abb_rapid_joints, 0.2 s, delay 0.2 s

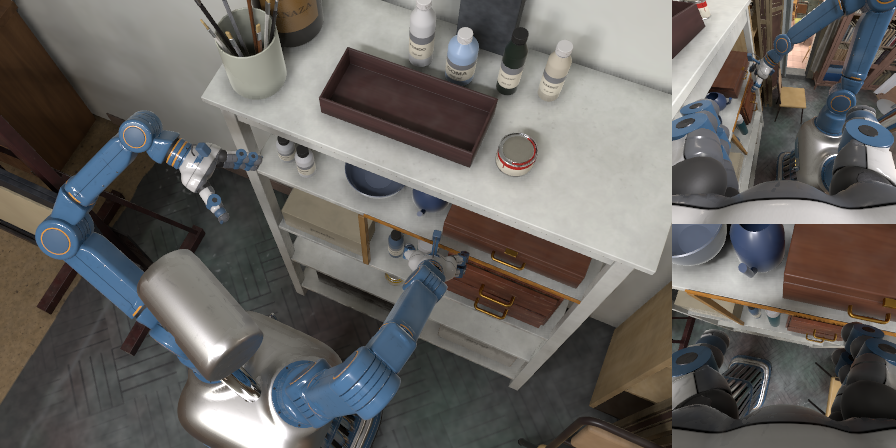R joints 23 -4 8 131 0 12 59, 437 -282 1314, 62 10 -78, 16 -99 0, 105, tips 0 -65 116, 15 63 118, -15 63 117. L joints -98 -41 -51 98 0 74 53, 302 118 1613, -1 -92 -40, -99 -5 14, 115, tips 0 72 116, 15 -71 117, -15 -71 117. Torso joints 408. Camera -136 -422 2871, 33 23 -92, 43 -90 -7
T_ROB_R: MoveAbsJ [23.3,-3.7,8.3,131.0,-0.1,12.3,59.1], vmax, fine, tool0;
T_ROB_R: g_MoveTo 105.3;
T_ROB_R: Set_thumb [0.0,-64.8,115.7];
T_ROB_R: Set_index [15.4,63.2,117.6];
T_ROB_R: Set_middle [-15.3,63.0,117.2];
T_ROB_L: MoveAbsJ [-98.4,-41.4,-51.1,98.5,0.2,74.1,53.3], vmax, fine, tool0;
T_ROB_L: g_MoveTo 114.6;
T_ROB_L: Set_thumb [0.0,72.0,115.6];
T_ROB_L: Set_index [15.2,-70.7,117.3];
T_ROB_L: Set_middle [-15.2,-70.7,117.3];
Set_torso [408.0];

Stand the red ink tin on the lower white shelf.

T_ROB_R: MoveAbsJ [21.8,-11.7,7.1,119.3,3.0,29.2,58.1], vmax, fine, tool0;
T_ROB_R: g_MoveTo 105.4;
T_ROB_R: Set_index [15.4,63.6,117.5];
T_ROB_R: Set_middle [-15.4,63.3,117.1];
